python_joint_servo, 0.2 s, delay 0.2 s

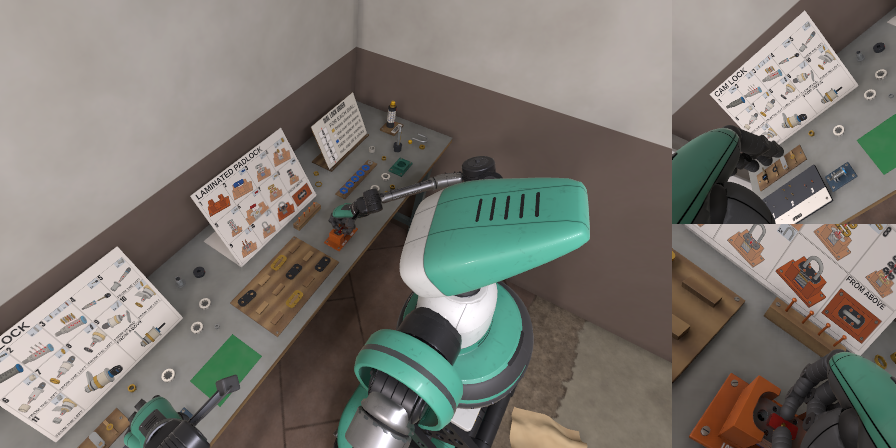R joints 58 69 -75 112 41 -50 59, 500 -258 30, -2 6 -100, 100 0 -2, 1, tips 18 35 107, 19 56 108, 6 44 64, -10 43 57, -22 41 52. L joints -1 67 63 114 81 -111 3, 328 498 381, 0 0 -100, -100 0 0, 96, tips 15 12 123, 21 -106 124, 4 -106 125, -13 -107 122, -28 -104 102. Torso joints 253. Base. Camera 12 469 1127, 37 -52 -77, -82 -57 0
right.servo_j([1.020, 1.201, -1.308, 1.954, 0.707, -0.877, 1.023])
right.gripper.move(0.001)
right.move_thumb(0.018, 0.035, 0.107)
right.move_index(0.019, 0.056, 0.108)
right.move_middle(0.006, 0.044, 0.064)
right.move_ring(-0.010, 0.043, 0.057)
right.move_little(-0.022, 0.041, 0.052)
left.servo_j([-0.022, 1.169, 1.107, 1.986, 1.414, -1.935, 0.053])
left.gripper.move(0.096)
left.move_thumb(0.015, 0.012, 0.123)
left.move_index(0.021, -0.106, 0.124)
left.move_middle(0.004, -0.106, 0.125)
left.move_ring(-0.013, -0.107, 0.122)
left.move_little(-0.028, -0.104, 0.102)
torso.move(0.253)
base.move(0.000, 0.000, 0.000)

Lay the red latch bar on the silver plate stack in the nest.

right.gripper.move(0.005)
right.move_thumb(0.018, 0.032, 0.107)
right.move_index(0.019, 0.060, 0.108)
right.move_middle(0.006, 0.044, 0.065)
right.move_ring(-0.011, 0.043, 0.057)
right.move_little(-0.021, 0.041, 0.052)
